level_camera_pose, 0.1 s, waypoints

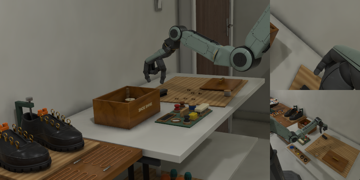R 79 376 1711, 1 100 8, -85 -3 52, 32, tips 20 21 149, 20 91 150, 8 52 89, -13 48 80. Base. Camera 481, -1 24 97, 100 5 0
R520594678501600508415497552032t500500500i500500500m500500500r500500500 B500500500

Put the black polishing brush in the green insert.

R525599685501600502421499561033t499500500m500500499
